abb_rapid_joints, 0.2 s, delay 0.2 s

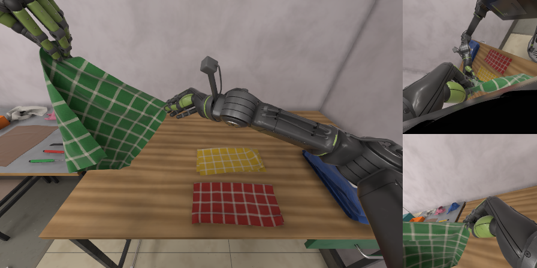R joints 87 27 -71 107 44 -47 119, 538 100 1086, 10 91 -40, 99 -7 8, 0, tips 14 45 123, 22 51 126, 3 48 126, -12 47 122, -28 49 109. L joints 118 45 -56 58 125 -115 -70, 459 283 1244, 35 -17 -92, 30 95 -6, 0, tips 11 -45 123, 22 -48 125, 5 -53 128, -13 -47 122, -28 -49 109. Torso joints 311. Base. Head 0 36. Camera 125 1 1296, 80 0 -60, 0 -100 0
T_ROB_R: MoveAbsJ [86.8,27.4,-71.2,107.2,44.4,-47.2,118.6], vmax, fine, tool0;
T_ROB_R: g_MoveTo 0.0;
T_ROB_R: Set_thumb [14.3,45.4,123.2];
T_ROB_R: Set_index [22.2,51.1,125.9];
T_ROB_R: Set_middle [2.8,48.0,126.1];
T_ROB_R: Set_ring [-12.3,46.8,121.5];
T_ROB_R: Set_little [-27.5,49.0,109.0];
T_ROB_L: MoveAbsJ [117.8,44.6,-56.4,57.8,124.5,-114.8,-69.5], vmax, fine, tool0;
T_ROB_L: g_MoveTo 0.0;
T_ROB_L: Set_thumb [11.4,-45.1,123.4];
T_ROB_L: Set_index [21.9,-48.1,124.9];
T_ROB_L: Set_middle [4.9,-52.6,127.6];
T_ROB_L: Set_ring [-12.7,-46.8,122.0];
T_ROB_L: Set_little [-27.6,-48.8,109.2];
Set_torso [311.1];
Set_base [0.0,0.0,0.0];
Set_head [0.0,36.0];

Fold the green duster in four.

T_ROB_R: MoveAbsJ [98.0,25.7,-74.9,107.1,55.6,-58.1,110.5], vmax, fine, tool0;
T_ROB_R: Set_thumb [21.4,81.3,100.2];
T_ROB_R: Set_index [18.5,25.7,112.5];
T_ROB_R: Set_middle [4.9,35.4,119.0];
T_ROB_R: Set_ring [-12.3,46.7,121.6];
T_ROB_R: Set_little [-27.9,49.5,109.0];
T_ROB_L: MoveAbsJ [123.5,49.9,-73.8,57.8,134.8,-114.8,-80.2], vmax, fine, tool0;
T_ROB_L: Set_thumb [20.4,-82.8,99.6];
T_ROB_L: Set_index [18.0,-26.6,112.8];
T_ROB_L: Set_middle [5.0,-35.6,118.2];
T_ROB_L: Set_ring [-12.7,-46.7,122.0];
T_ROB_L: Set_little [-27.9,-48.4,109.1];
Set_base [0.1,-0.3,0.0];
Set_head [0.0,36.1];
